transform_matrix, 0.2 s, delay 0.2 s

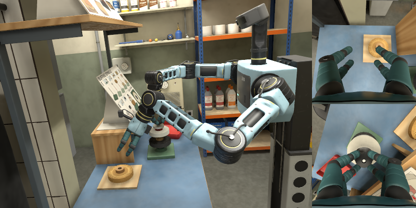R 520 -50 181, 0 0 -100, 83 56 0, 15, tips 19 -16 129, 19 16 129, -19 16 129, -19 -16 130. L 631 238 194, 57 0 -82, 0 -100 0, 51, tips 19 34 131, 19 -34 131, -19 -34 131, -19 34 131. Base. Camera 426 1066 611, 8 -95 -29, -99 -6 -9
right matrix: -0.560 0.829 0.001 0.520 0.829 0.560 0.001 -0.050 0.000 0.001 -1.000 0.181; gripper: 0.015; thumb: 0.019 -0.016 0.129; index: 0.019 0.016 0.129; middle: -0.019 0.016 0.129; ring: -0.019 -0.016 0.130
left matrix: 0.819 0.003 0.573 0.631 0.003 -1.000 0.001 0.238 0.573 0.001 -0.819 0.194; gripper: 0.051; thumb: 0.019 0.034 0.131; index: 0.019 -0.034 0.131; middle: -0.019 -0.034 0.131; ring: -0.019 0.034 0.131
base: 0.000 0.000 0.000

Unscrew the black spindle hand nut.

right matrix: -0.123 0.992 0.001 0.519 0.992 0.123 0.000 -0.051 0.000 0.001 -1.000 0.181; gripper: 0.031; thumb: 0.019 -0.026 0.130; index: 0.019 0.025 0.130; middle: -0.019 0.026 0.130; ring: -0.019 -0.027 0.130
left matrix: 0.819 0.003 0.574 0.631 0.002 -1.000 0.002 0.237 0.574 0.000 -0.819 0.194
